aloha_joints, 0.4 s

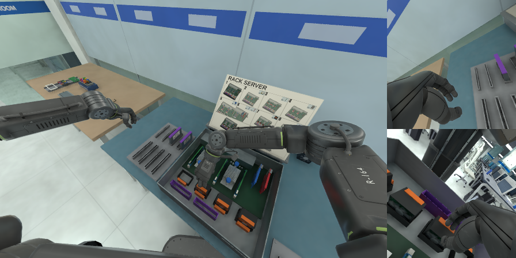R joints 83 26 -111 99 120 -62 -91, 359 -27 87, 0 0 -100, -86 50 0, 18, tips 12 24 104, 20 55 105, 6 55 105, -8 34 55, -18 33 50. L joints 113 69 -123 108 65 -49 50, 545 331 216, 0 0 -100, -100 0 0, 18, tips 13 -24 104, 20 -54 105, 6 -55 105, -8 -34 56, -18 -33 50. Torso joints 770. Base. Camera 134 8 635, 69 6 -72, 8 -100 0
[1.966, 1.202, -2.149, 1.888, 1.141, -0.847, 0.879, 0.22, 0.013, -0.024, 0.104, 0.020, -0.054, 0.105, 0.006, -0.055, 0.105, -0.008, -0.034, 0.056, -0.018, -0.033, 0.050, 1.450, 0.450, -1.930, 1.729, 2.087, -1.088, -1.586, 0.23, 0.012, 0.024, 0.104, 0.020, 0.055, 0.105, 0.006, 0.055, 0.105, -0.008, 0.034, 0.055, -0.018, 0.033, 0.050, 0.770, 0.000, 0.000, 0.000]

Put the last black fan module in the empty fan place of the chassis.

[1.967, 1.203, -2.149, 1.889, 1.142, -0.848, 0.879, 0.22, 0.013, -0.025, 0.104, 0.020, -0.055, 0.106, 0.006, -0.055, 0.105, -0.009, -0.033, 0.056, -0.018, -0.033, 0.050, 1.567, 0.491, -1.869, 1.821, 2.162, -1.158, -1.513, 0.59, 0.012, 0.008, 0.104, 0.020, 0.070, 0.105, 0.006, 0.071, 0.105, -0.008, 0.034, 0.055, -0.018, 0.033, 0.050, 0.770, 0.000, 0.000, 0.000]
